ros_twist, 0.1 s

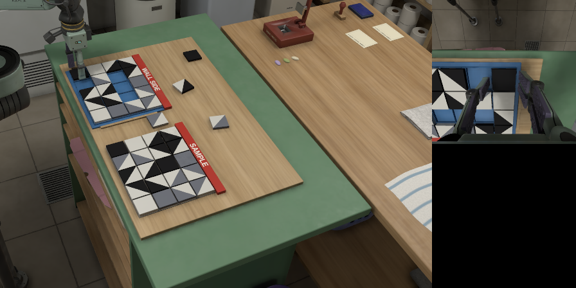R 474 211 47, 0 0 -100, 0 100 0, 56. Base. Camera 179 -1139 1081, 37 61 -70, 89 -45 8

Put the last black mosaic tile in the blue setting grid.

twist: {linear: {x: 0.085, y: -0.004, z: 0.058}, angular: {x: 0.00, y: 0.00, z: 0.00}}
gripper: {position: 0.056}
cmd_vel: {linear: {x: 0.000, y: 0.000}, angular: {z: 0.00}}
